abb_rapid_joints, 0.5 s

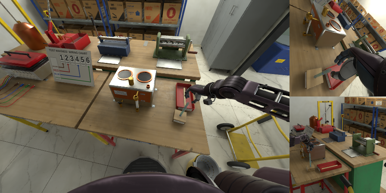R joints 102 82 -111 126 71 -47 26, 428 -255 234, 0 0 -100, 90 43 0, 26, tips 12 20 104, 20 59 105, 6 59 105, -9 33 56, -18 33 50. Torso joints 738. Base. Camera 125 -5 652, 61 -1 -79, -2 -100 0
MoveAbsJ [102.0,82.0,-111.2,125.9,70.6,-47.0,25.6], vmax, fine, tool0;
g_MoveTo 26.1;
Set_thumb [12.4,19.9,104.3];
Set_index [20.0,58.6,105.0];
Set_middle [5.6,58.5,104.7];
Set_ring [-8.7,33.5,55.7];
Set_little [-17.8,33.3,49.6];
Set_torso [737.7];
Set_base [0.0,0.0,0.0];

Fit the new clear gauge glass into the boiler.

MoveAbsJ [100.2,81.5,-111.9,125.6,68.3,-45.2,26.7], vmax, fine, tool0;
g_MoveTo 25.9;
Set_thumb [12.4,20.1,104.3];
Set_index [20.2,59.2,105.0];
Set_ring [-8.7,33.4,55.7];
Set_little [-18.4,33.4,49.1];
Set_base [0.1,0.0,0.0];
